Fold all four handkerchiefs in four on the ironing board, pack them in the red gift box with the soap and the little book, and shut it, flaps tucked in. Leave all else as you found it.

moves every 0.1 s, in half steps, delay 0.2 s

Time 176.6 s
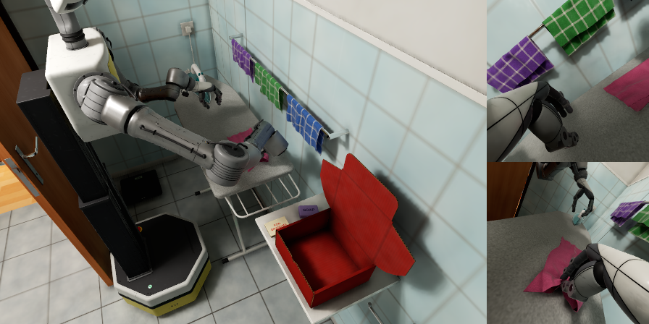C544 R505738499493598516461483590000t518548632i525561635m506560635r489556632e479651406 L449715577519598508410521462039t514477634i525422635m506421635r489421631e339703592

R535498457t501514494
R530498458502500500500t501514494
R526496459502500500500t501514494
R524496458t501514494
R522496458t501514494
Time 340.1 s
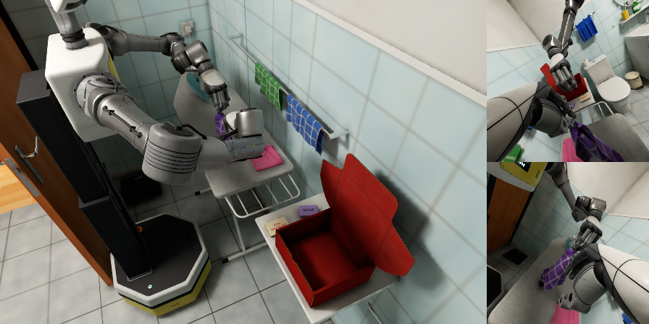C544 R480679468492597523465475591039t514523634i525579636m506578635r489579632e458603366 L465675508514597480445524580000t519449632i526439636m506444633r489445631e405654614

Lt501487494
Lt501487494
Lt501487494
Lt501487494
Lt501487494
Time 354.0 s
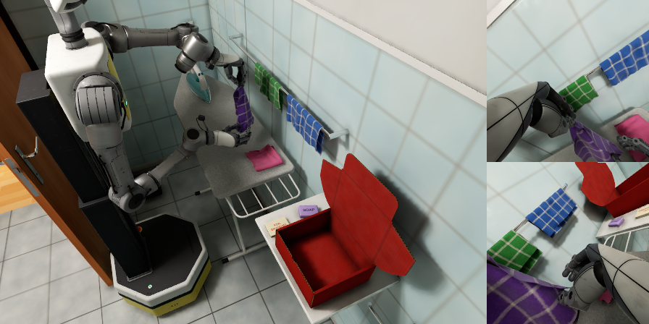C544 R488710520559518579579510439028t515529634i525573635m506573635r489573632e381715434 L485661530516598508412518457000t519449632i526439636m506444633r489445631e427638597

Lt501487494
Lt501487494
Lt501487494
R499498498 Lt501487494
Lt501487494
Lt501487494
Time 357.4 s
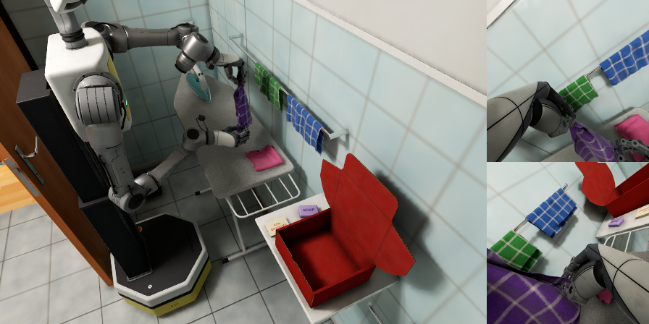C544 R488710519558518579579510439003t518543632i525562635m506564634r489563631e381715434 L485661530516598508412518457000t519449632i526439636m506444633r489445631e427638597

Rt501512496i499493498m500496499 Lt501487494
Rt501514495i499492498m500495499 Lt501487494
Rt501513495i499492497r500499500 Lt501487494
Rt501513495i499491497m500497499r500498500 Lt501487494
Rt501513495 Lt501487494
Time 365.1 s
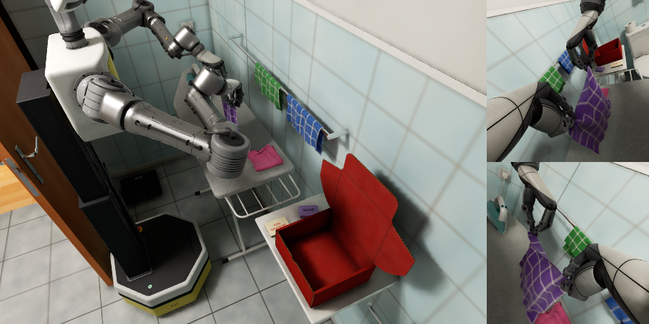C544 R479675515509598515552483584000t518548632i525560635m506559634r489555631e482636400 L460677559515599492412517544000t519449632i526439636m506444633r489445631e370624639

Rt501514494 Lt501487494
Rt501514494 Lt501487494
Rt501514494 Lt501487494
Rt501514494 Lt501487494
Rt501514494 Lt501487494
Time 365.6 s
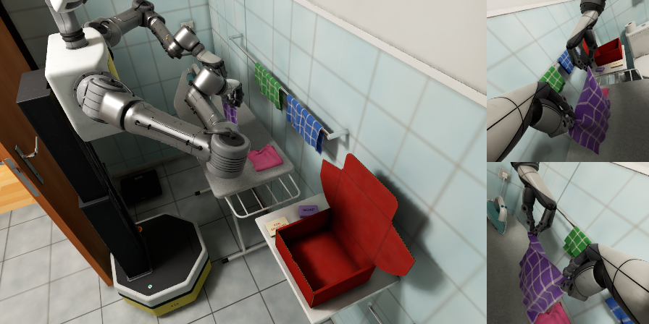C544 R479675515509598515552483583000t518548632i525560635m506559634r489555631e482636400 L460677559515599492412517544000t519449632i526439636m506444633r489445631e370624639

Rt501514494 L497498497t501487494
Rt501514494 L497498495t501487494
Rt501514494 Lt501487494
Rt501514494 Lt501487494
Rt501514494 Lt501487494
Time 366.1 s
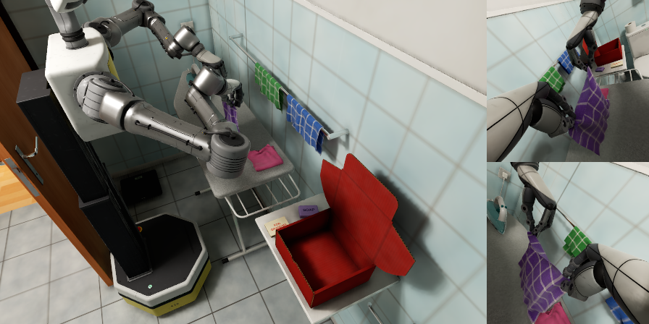C544 R479675515509598515552483583000t518548632i525560635m506559634r489555631e482636400 L460677559515599492412517544000t519449632i526439636m506444633r489445631e371625639

Rt501514494 Lt501487494
Rt501514494 Lt501487494
Rt501514494 Lt501487494
Rt501514494 Lt501487494
Rt501514494 Lt501487494
Rt501514494 Lt501487494
Rt501514494 Lt501487494
Rt501514494 Lt501487494
Rt501514494 Lt501487494
Rt501514494i497488496 Lt501487494
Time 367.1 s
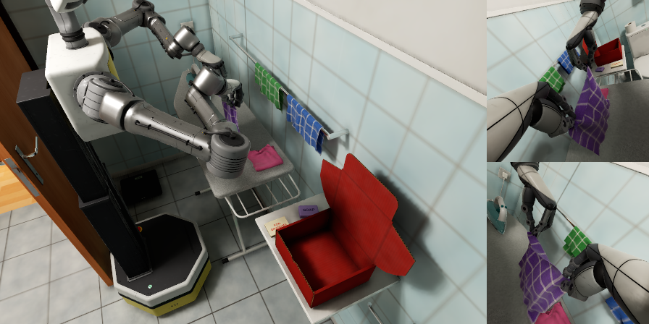C544 R479675515509598515552483583000t518548632i525560635m506559634r489555631e482636400 L460677559515599492412517544000t519449632i526439636m506444633r489445631e371625639

Rt501514494 Lt501487494
Rt501515494 Lt501487494
Rt501515493r500499500 Lt501487494
Rt501515493i498487495m500496498 Lt501487494
Rt501515493 Lt501487494
Rt501515493 Lt501487494
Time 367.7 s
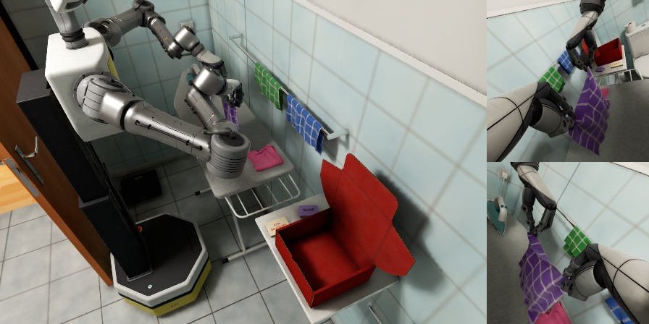C544 R479675515509598515552483583000t518548632i525560636m506559634r489555632e482636400 L460677559515599492412517544000t519449632i526439636m506444633r489445631e371625639

Rt501515493 Lt501487494
Rt501515493 Lt501487494
Rt501515494 Lt501487494
Rt501515494 Lt501487494
Rt501515494 Lt501487494
Rt501515493 Lt501487494
Rt501515493 Lt501487494
Rt501515493 Lt501487494
Rt501515493 Lt501487494
Rt501515494 Lt501487494
Rt501515494 Lt501487494
Rt501515494 Lt501487494
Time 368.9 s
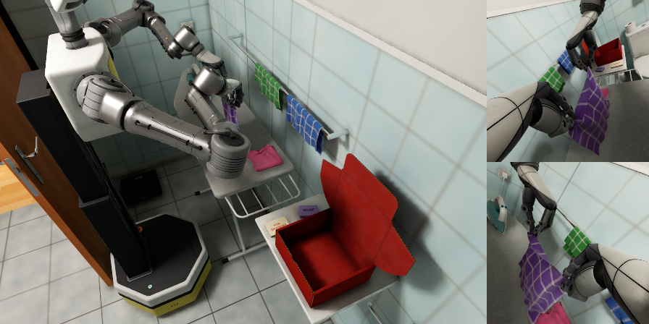C544 R479675515509598515552483583000t518548632i525560635m506558634r489555631e482636400 L460677559515599492412517544000t519449632i526439636m506444633r489445631e371625639

Rt501515493 Lt501487494
Rt501515493 Lt501487494
Rt501515493 Lt501487494
Rt501515493 Lt501487494
Rt501515494 Lt501487494
Rt501515494 Lt501487494
Rt501515494 Lt501487494
Rt501515493 Lt501487494
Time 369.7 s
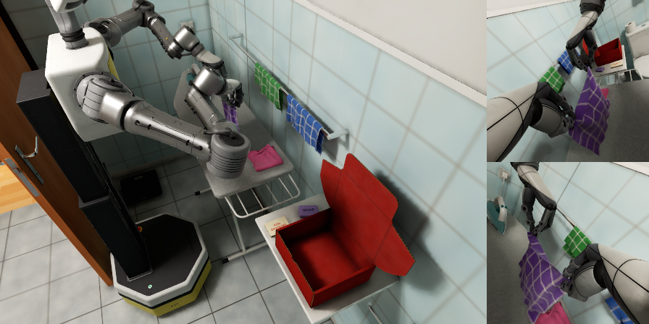C544 R479675515509598515552483583000t518548632i525559635m506558634r489555631e482636400 L460677559515599492412517544000t519449632i526439636m506444633r489445631e371625639

Rt501515493 Lt501487494
Rt501515493 Lt501487494
Rt501515493 Lt501487494
Rt501515494 Lt501487494
Rt501516494m500496499 Lt501487494 B500497500
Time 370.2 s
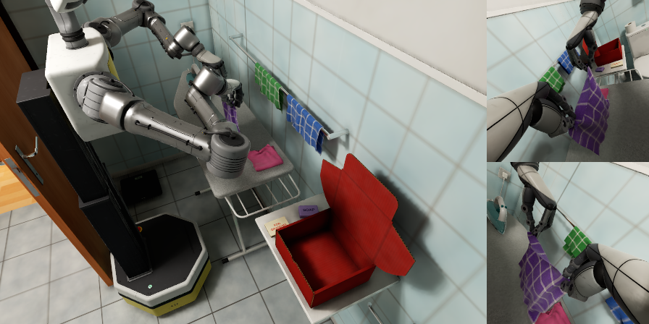C544 R479675515509598515552483583000t518548632i525559635m506558634r489555631e482636400 L460677559515599492412517544000t519449632i526439636m506444633r489445631e371625639

Rt501516494 Lt501487494 B498487500
Rt501516493 Lt501487494 B496472500
Rt501516493m500495498 Lt501487494 B494458500
Rt501516493 Lt501487494 B494451500
Rt501516493 Lt501487494 B494453500
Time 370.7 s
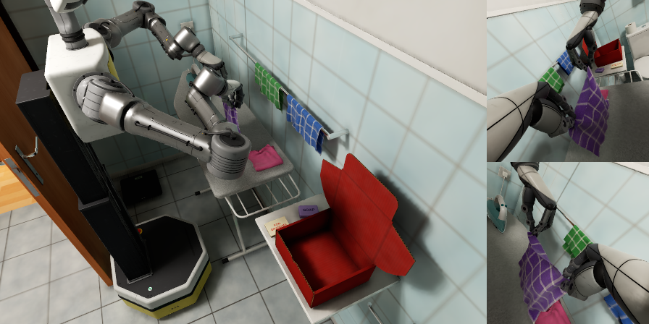C544 R481675506509599514552483584000t518548633i525560636m506558635r489555631e484636389 L463677550515598492412517544000t519449632i526439636m506444633r489445631e374625629

Rt501516493 Lt501487494 B495463499
Rt501516493 Lt501487494 B497478500
R492498519t501516493 Lt501487494 B496489500
Rt501516493 Lt501487494 B489488500
Rt501516493 Lt501487494 B479478499
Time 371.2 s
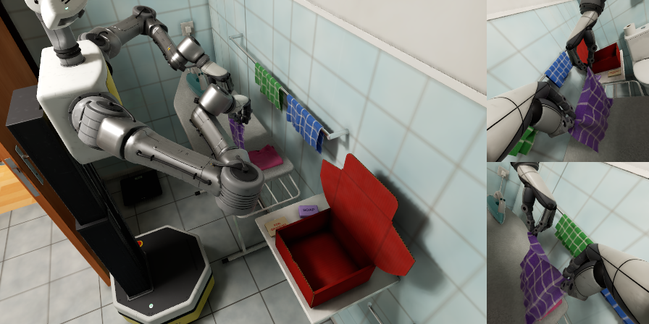C544 R486675488509598515552483583000t518548633i525560636m507558635r489554631e489637374 L468677531515599493412517544000t519449632i526439636m506444633r489445631e377624613

Rt501516493 Lt501487494 B471467499
Rt501516493 Lt501487494 B466461499
Rt501516493 Lt501487494 B465461499
Rt501516493 Lt501487494 B470467500
Rt501516493 Lt501487494 B479477500
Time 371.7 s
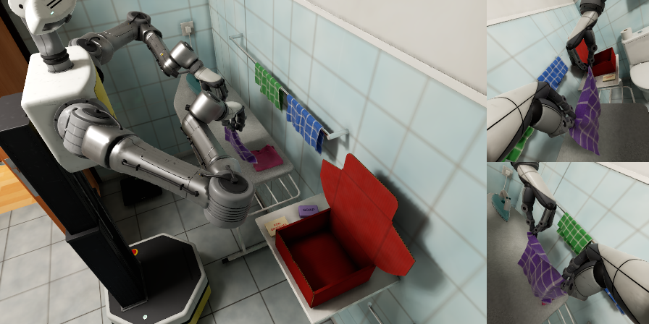C544 R479675469509598515553482583000t518548633i525560636m507558635r489554631e481636351 L461676512515599493412517544000t519449632i526439636m506444633r489445631e372625592

Rt501516493 L501508521t501487494 B489488501
Rt501516493 Lt501487494
Rt501516493 Lt501487494
Rt501516493 Lt501487494
Rt501516493 Lt501487494
